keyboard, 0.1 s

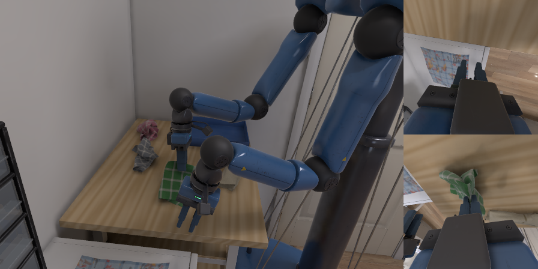R -34 491 750, 6 98 -16, 15 15 98, 6. L -6 510 515, -26 96 0, 95 26 -18, 22. Base. Camera 583, 3 44 90, 100 -6 0

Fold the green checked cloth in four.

R> d1 f5 w8 k1 j1
